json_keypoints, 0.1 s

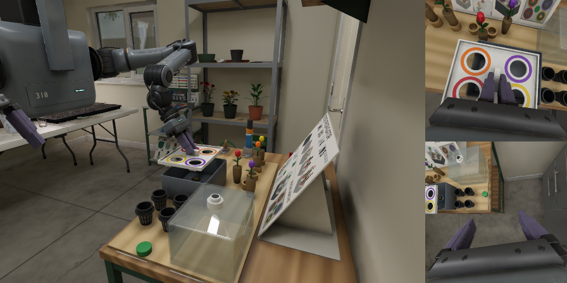R 382 -334 286, 44 21 -87, 16 -98 -15, 94. L 482 147 142, 56 1 -83, 0 -100 -1, 13. Base. Camera 850 -554 436, -36 88 -32, 93 38 0
{"right": {"points": [329.3, -359.1, 390.8, 373.2, -278.7, 294.7, 391.7, -389.9, 277.6]}, "left": {"points": [415.2, 146.3, 241.3, 482.5, 130.2, 141.8, 482.5, 163.7, 142.1]}, "base": [0.0, 0.0, 0.000]}

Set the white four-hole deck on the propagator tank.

{"right": {"points": [329.3, -359.1, 390.9, 373.3, -278.6, 294.7, 391.7, -389.8, 277.7]}, "left": {"points": [417.5, 144.3, 241.5, 484.8, 131.4, 142.1, 484.9, 157.8, 142.2]}, "base": [0.1, 0.2, 0.000]}
